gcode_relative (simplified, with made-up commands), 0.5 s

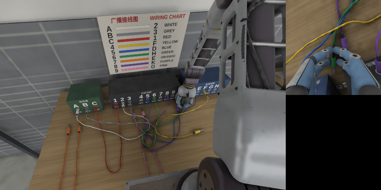R 706 -149 15, -5 2 -100, 36 93 0, 0, tips 18 -7 148, 18 7 148, -18 15 146, -18 -16 146. Base. Head -10 47. Camera 250 176 637, 68 -12 -73, -17 -99 0

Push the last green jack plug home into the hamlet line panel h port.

G91 G1 X0.2 Y-0.2 Z0.4
M100 (thumb) 0.0 26.3 -20.3
M100 (index) 0.0 -35.9 -31.2
M100 (middle) 0.0 -39.9 -26.0
M100 (ring) 0.0 39.7 -25.9
